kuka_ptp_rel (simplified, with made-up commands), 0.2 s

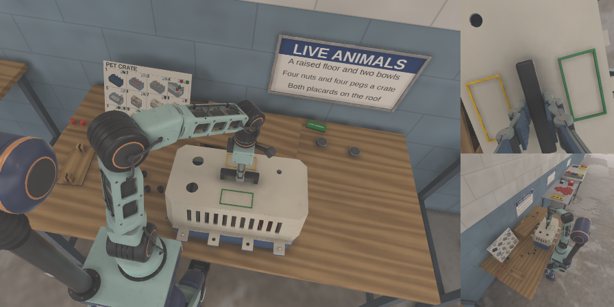R joints 0 7 -43 112 5 63 43, 332 -255 318, 0 -1 -100, -100 -4 0, 21. Torso joints 314. Base. Camera -223 -269 1192, 58 6 -81, 17 -98 5

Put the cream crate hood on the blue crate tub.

PTP_REL {A1 0.04, A2 -0.01, A3 -0.02, A4 0.18, A5 0.00, A6 -0.17, A7 -0.08}
GRIP(0.0)
